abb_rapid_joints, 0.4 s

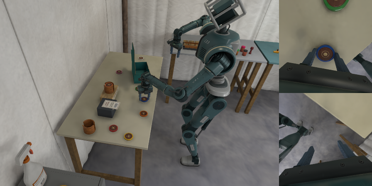R joints 59 91 -75 131 80 -78 -4, 298 -360 155, 0 1 -100, 71 -71 0, 78. L joints 43 24 -53 77 46 -90 -29, 506 166 13, 2 -1 -100, -92 -39 -2, 58. Torso joints 456. Base. Camera 382 1358 1011, 11 -78 -62, -99 -16 3
T_ROB_R: MoveAbsJ [59.2,90.9,-74.6,131.1,80.4,-78.0,-3.8], vmax, fine, tool0;
T_ROB_R: g_MoveTo 78.0;
T_ROB_L: MoveAbsJ [43.3,24.2,-53.0,77.1,46.2,-90.1,-28.7], vmax, fine, tool0;
T_ROB_L: g_MoveTo 57.7;
Set_torso [455.7];
Set_base [0.0,0.0,0.0];

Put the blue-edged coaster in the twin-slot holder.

T_ROB_L: MoveAbsJ [45.8,25.8,-51.1,82.6,48.5,-96.4,-26.8], vmax, fine, tool0;
T_ROB_L: g_MoveTo 54.0;
